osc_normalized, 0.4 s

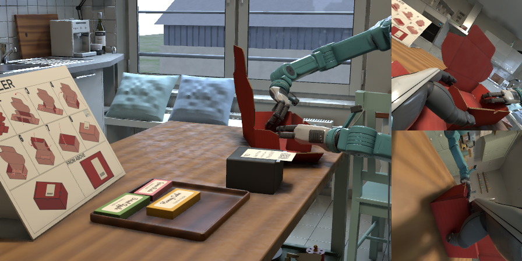R 525 -123 886, 54 27 -80, -16 96 23, 27, tips 15 26 125, 21 69 126, 4 67 125. L 479 92 910, 2 -98 -22, -100 0 -8, 91, tips 17 0 124, 21 -105 124, 4 -107 125. Base. Camera 873 1628 1253, -6 -98 -21, -100 7 0

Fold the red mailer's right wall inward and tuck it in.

[-0.010, -0.005, 0.006, 0.000, 0.000, 0.000, 0.46, 0.000, 0.000, 0.000, 0.000, 0.000, 0.000, 0.000, 0.000, 0.000, 0.000, 0.000, 0.000, 0.000, 0.000, 0.000, -0.89, 0.000, 0.000, 0.000, 0.000, 0.000, 0.000, 0.000, 0.000, 0.000, 0.000, 0.000, 0.000]
